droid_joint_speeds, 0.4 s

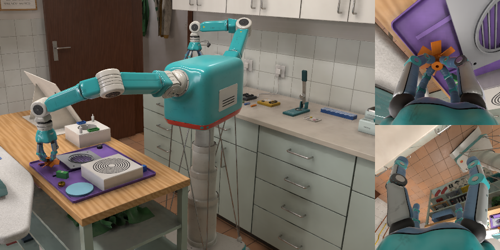R joints -1 126 15 113 -52 86 117, 326 -420 288, 0 0 -100, 0 100 0, 126, tips 0 -73 123, 72 0 123, 0 72 123, -72 0 123. L joints 39 102 -67 71 -67 67 -113, 319 715 56, -1 0 -100, 0 -100 0, 18, tips 0 15 122, 15 0 122, 0 -16 122, -16 0 122. Torso joints 456. Base. Camera -953 1677 710, 51 -80 -32, -84 -54 1

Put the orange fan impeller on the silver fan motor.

[0.00, 0.00, 0.00, 0.00, 0.00, 0.00, 0.00, 0.00, 0.000, 0.000, 0.000, 0.000, 0.000, 0.000, 0.000, 0.000, 0.000, 0.000, 0.000, 0.000, 0.18, 0.11, 0.15, 0.53, -0.21, 0.16, 0.56, 0.98, 0.000, 0.000, 0.000, 0.000, 0.000, 0.000, 0.000, 0.000, 0.000, 0.000, 0.000, 0.000, 0.000, 0.000, 0.000, 0.000]
